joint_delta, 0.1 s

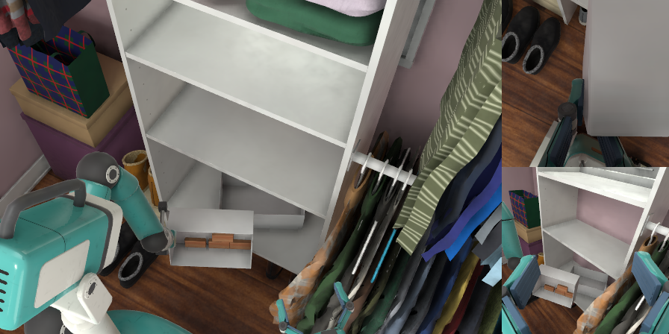R joints 61 -29 134 71 95 48, 307 -262 1032, 74 67 -7, 67 -73 15, 96. L joints 6 60 125 40 -43 156, 474 225 484, 41 20 -89, 44 -90 1, 2. Torso joints 323. Camera -43 -317 1937, 50 25 -83, 47 -88 1

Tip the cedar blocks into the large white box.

R501500500500501499500 L491516414537534451498
